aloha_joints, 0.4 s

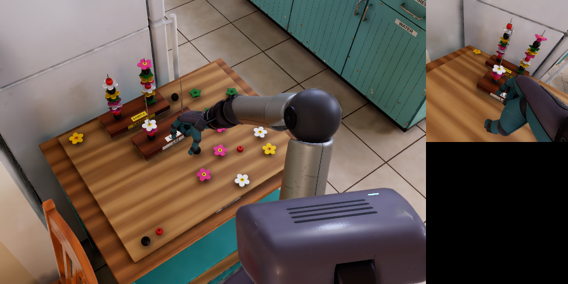R joints 38 31 21 106 57 30 -72, 556 -41 110, -2 37 -93, 99 17 4, 38, tips 15 10 124, 15 83 125, 7 44 74, -10 40 66, -21 39 59. Torso joints 664. Base. Camera -91 335 1141, 47 -35 -81, -58 -82 2
[0.662, 0.547, 0.367, 1.851, 1.000, 0.529, -1.260, 0.39, 0.015, 0.010, 0.124, 0.015, 0.083, 0.125, 0.007, 0.044, 0.074, -0.010, 0.040, 0.066, -0.021, 0.039, 0.059, 0.664, 0.000, 0.000, 0.000]

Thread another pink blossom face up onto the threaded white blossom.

[0.842, 0.592, 0.411, 2.014, 1.100, 0.552, -1.606, 0.40, 0.015, 0.011, 0.124, 0.015, 0.083, 0.125, 0.007, 0.044, 0.073, -0.010, 0.040, 0.066, -0.021, 0.039, 0.059, 0.664, 0.000, 0.000, 0.000]
